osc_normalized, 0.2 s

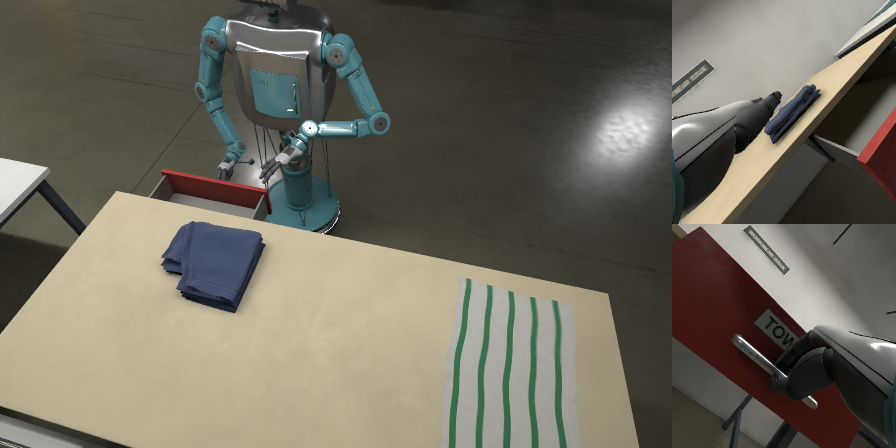R 356 -220 698, 79 -1 -62, 62 0 79, 5, tips 16 33 124, 22 52 125, 6 53 125. L 414 90 888, 46 -16 -87, -83 29 -48, 30, tips 55 -104 74, 27 -144 97, 4 -153 102. Base. Camera 1349 552 1951, -59 -14 -80, -25 97 1

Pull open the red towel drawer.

[0.000, 0.000, 0.000, 0.000, 0.000, 0.000, 1.00, 0.000, 0.000, 0.000, 0.000, 0.000, 0.000, 0.000, 0.000, 0.000, 0.000, 0.000, 0.000, 0.000, 0.000, 0.000, 0.39, 0.000, 0.000, 0.000, 0.000, 0.000, 0.000, 0.000, 0.000, 0.000, -0.307, 0.001, 0.000]
